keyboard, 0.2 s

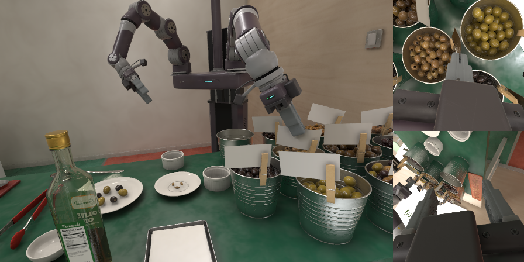R -223 106 920, 60 68 -42, -7 57 82, 72. L 233 163 497, 46 88 -12, -53 16 -83, 0. Camera 376, -2 29 96, 100 7 0

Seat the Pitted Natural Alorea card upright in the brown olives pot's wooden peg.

L> f5 w1 x1
